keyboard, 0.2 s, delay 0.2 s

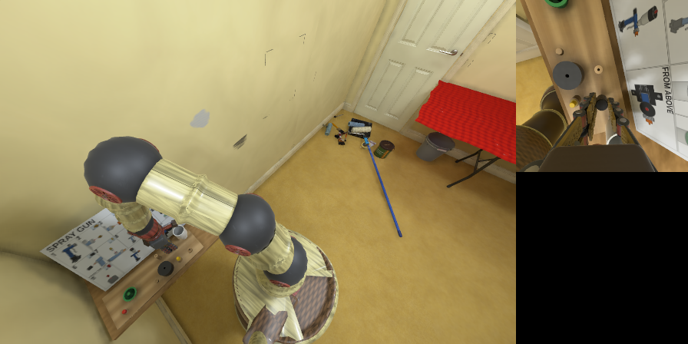R -402 893 239, -1 100 0, -58 -1 82, 23. Base. Camera 956, 0 80 60, 100 -1 0

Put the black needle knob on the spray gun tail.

> r16 i1 q1 x10
